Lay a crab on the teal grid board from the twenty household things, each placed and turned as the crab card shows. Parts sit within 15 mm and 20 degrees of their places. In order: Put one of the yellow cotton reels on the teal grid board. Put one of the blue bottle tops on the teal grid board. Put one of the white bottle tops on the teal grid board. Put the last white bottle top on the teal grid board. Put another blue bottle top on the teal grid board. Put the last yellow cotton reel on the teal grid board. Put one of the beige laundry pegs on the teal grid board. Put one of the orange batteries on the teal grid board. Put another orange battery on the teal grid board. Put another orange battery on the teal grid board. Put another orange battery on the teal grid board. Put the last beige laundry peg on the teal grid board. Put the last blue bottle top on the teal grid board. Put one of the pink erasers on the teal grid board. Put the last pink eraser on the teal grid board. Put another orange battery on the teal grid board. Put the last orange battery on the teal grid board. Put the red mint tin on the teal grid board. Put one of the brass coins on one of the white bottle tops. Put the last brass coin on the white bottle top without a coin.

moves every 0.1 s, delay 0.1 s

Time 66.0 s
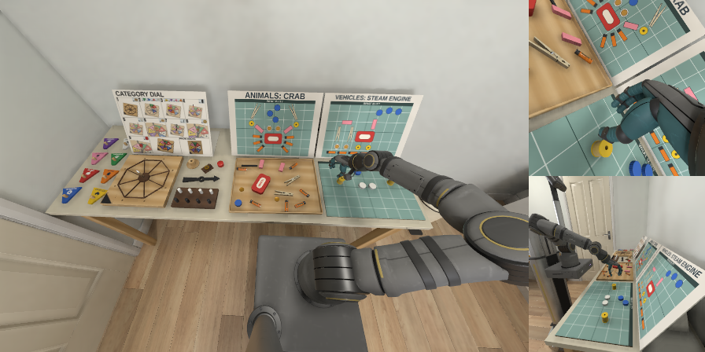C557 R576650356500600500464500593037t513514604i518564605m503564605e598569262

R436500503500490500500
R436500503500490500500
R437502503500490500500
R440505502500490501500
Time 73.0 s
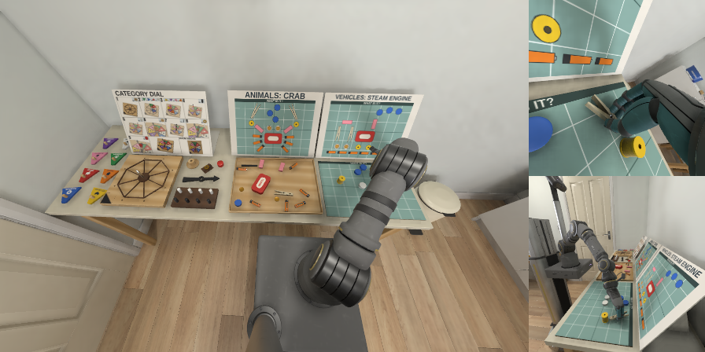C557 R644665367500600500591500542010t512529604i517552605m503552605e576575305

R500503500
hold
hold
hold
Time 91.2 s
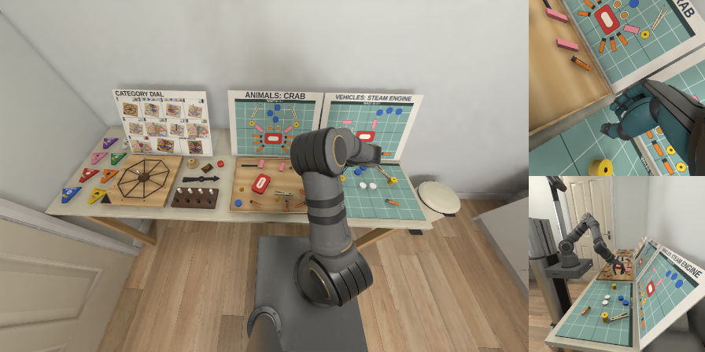C557 R571650362500600500464500593025t513521605i518558605m504558605e529561303

R443500529500481501500e484508501
R444502528500482501500e484511504
R447505527500483501500
R457509522501486500500
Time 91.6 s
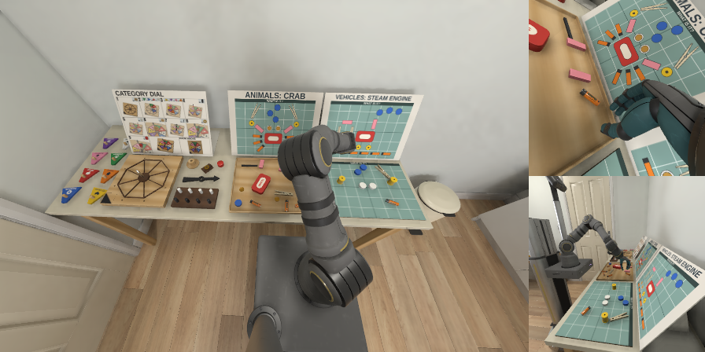C557 R551650372500600500444500583025t513521605i518558605m504558605e523563303

R469512516501490500500
R484510508
R494505503500498501500
hold
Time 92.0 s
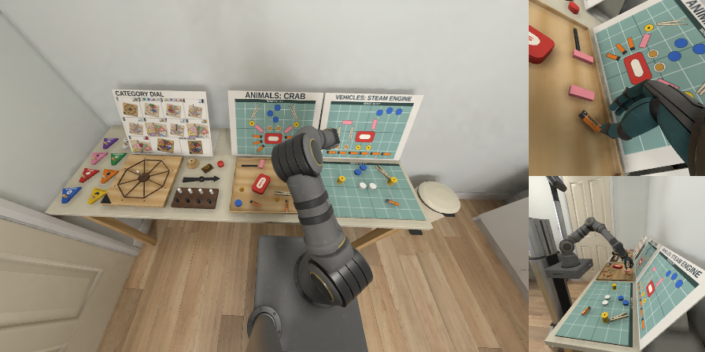C557 R540654378501600500434500576025t513521605i518558605m504558605e520568305

R501499500
hold
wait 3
R502500500
hold
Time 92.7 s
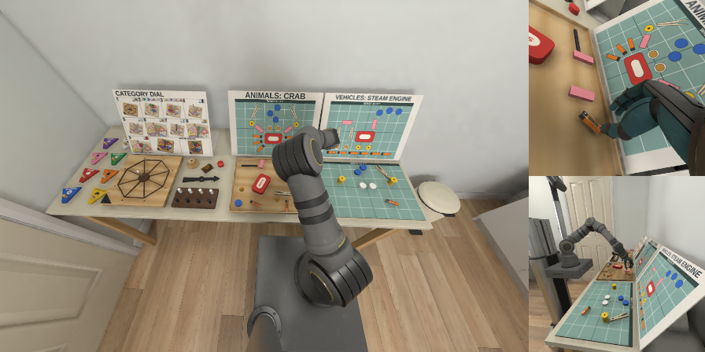C557 R540654378500600500434500575025t513521605i518558605m504558605e520568305

hold
hold
R500510499500502500500
R500521499500504500500
R500529499
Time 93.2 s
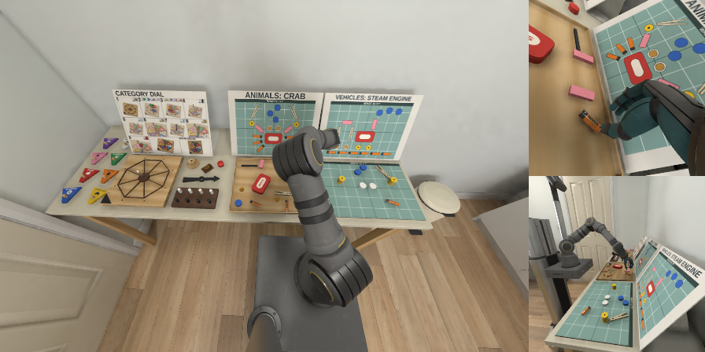C557 R540655378500600500435500576025t513521605i518558605m504558605e521568305

R501530500
R501524500
R501517500
R500508500
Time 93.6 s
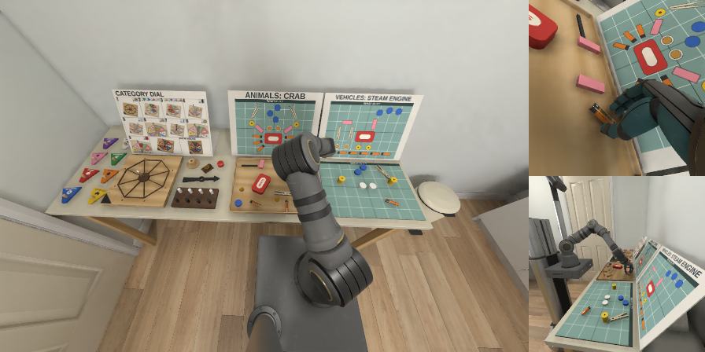C557 R540665377500600500437500578025t513521605i518558605m504558605e521573309

R501503500
hold
hold
Rt500507500i500495500m500495500
hold
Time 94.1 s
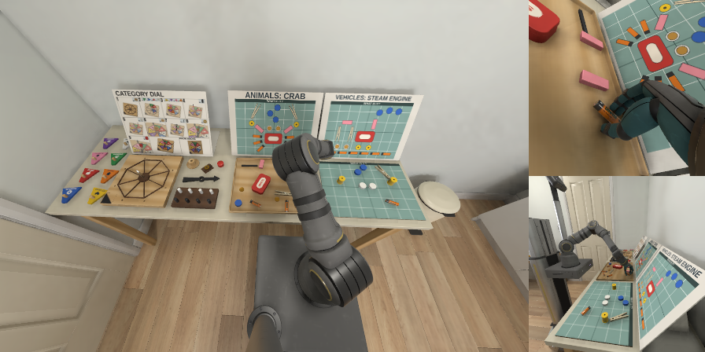C557 R540667377500600500437500578025t513521605i518558605m504558605e521574310

Ri500495500
Rt500506500i500494500m500495500
Rt500506500i500495500m500495500
Rt500501500i500499500
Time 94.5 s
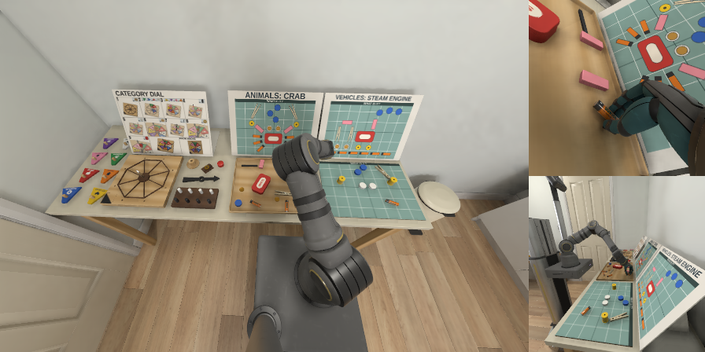C557 R540667377500600500437500578013t513527605i518552606m504553605e521574310

Rt500505498i500497499m500499499
Rt501511496i499493497m500498498
R501495500t502517494i499490496m500497498
R502486500500501500500i499490496m500495498
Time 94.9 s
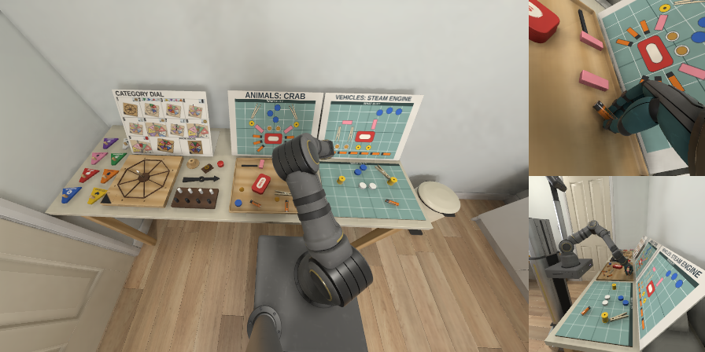C557 R540667377500600500437500578010t513528605i518551606m504551605e521574310

R510476496500502500500e499488491
R522470491500504500500
R538472484500507500500
R551480479500509500500
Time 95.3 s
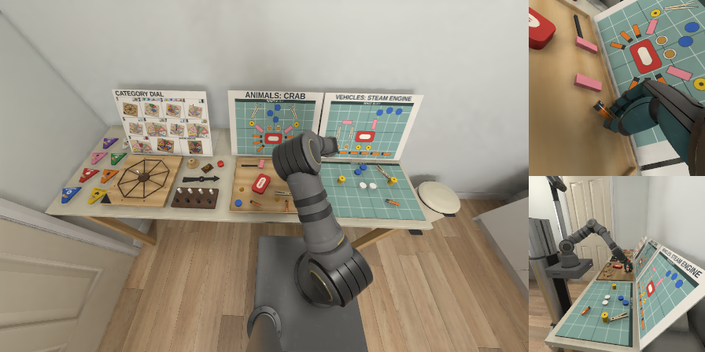C557 R544660376500600500439500579009t513529605i517550605m504551605e521570307

R560490475500511500500
R563496474499512500500
R564498474499512500500e523501508
R564500474499512500500e524504510
